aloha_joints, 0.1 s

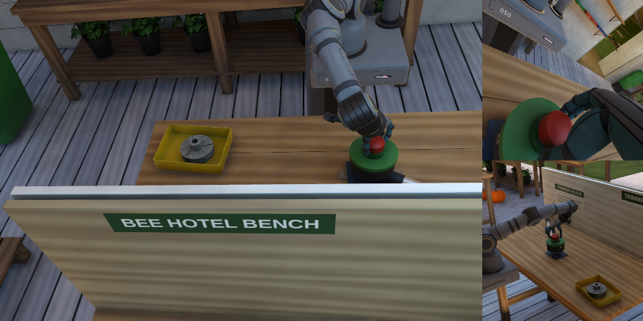R joints 24 66 53 52 -17 100 -124, 515 47 123, 1 1 -100, -76 65 0, 50, tips 13 8 104, 18 70 106, 3 71 105. Torso joints 558. Base. Camera 1263 -109 918, -65 -16 -74, -9 99 -13
[0.413, 1.153, 0.918, 0.907, -0.294, 1.740, -2.165, 0.62, 0.013, 0.008, 0.104, 0.018, 0.070, 0.106, 0.003, 0.071, 0.105, 0.558, 0.000, 0.000, 0.000]

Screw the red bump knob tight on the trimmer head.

[0.269, 1.224, 0.894, 0.716, -0.416, 1.945, -2.422, 0.51, 0.013, 0.013, 0.105, 0.018, 0.066, 0.106, 0.003, 0.065, 0.105, 0.558, 0.000, 0.000, 0.000]
